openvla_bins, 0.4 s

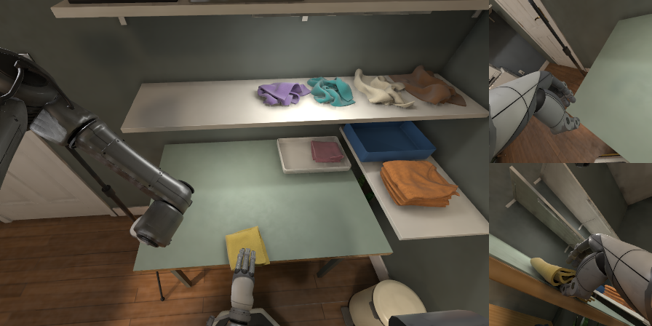R -1 338 741, 16 -35 92, 9 -92 -37, 46, tips 13 19 134, 25 81 136, 7 81 135, -11 82 132. L -255 227 643, 8 68 73, 89 28 -35, 33, tips 15 -26 134, 25 -75 136, 7 -75 135, -11 -75 131. Base. Camera 1620, 0 -65 -76

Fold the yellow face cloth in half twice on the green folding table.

127 124 129 128 128 128 82 128 129 128 128 128 128 128 128 128 128 128 128 128 128 128 128 128 128 82 128 128 128 128 128 128 128 128 128 128 128 128 128 128 128
